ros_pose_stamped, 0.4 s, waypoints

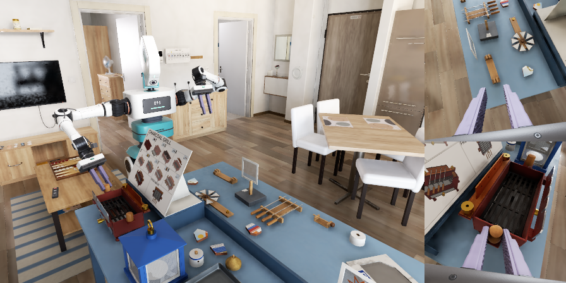R 522 -491 120, 65 20 -73, 30 -95 1, 27. L 469 175 382, 45 -7 -89, -15 -99 0, 34. Base. Camera 1775 -786 780, -75 57 -34, 61 79 -1
right_pose: {position: {x: 0.5216, y: -0.4914, z: 0.1201}, orientation: {x: -0.920, y: -0.144, z: -0.361, w: 0.050}}
right_gripper: {position: 0.0266}
left_pose: {position: {x: 0.4693, y: 0.1753, z: 0.3816}, orientation: {x: 0.969, y: -0.072, z: 0.236, w: 0.018}}
left_gripper: {position: 0.0337}
base: {forward: 0.0000, left: 0.0000, turn_left: 0.000}

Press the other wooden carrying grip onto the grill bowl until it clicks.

right_pose: {position: {x: 0.5214, y: -0.4921, z: 0.1038}, orientation: {x: -0.922, y: -0.144, z: -0.355, w: 0.051}}
right_gripper: {position: 0.0004}
left_pose: {position: {x: 0.4707, y: 0.1744, z: 0.3810}, orientation: {x: 0.969, y: -0.072, z: 0.235, w: 0.018}}
base: {forward: 0.0002, left: 0.0001, turn_left: 0.000}
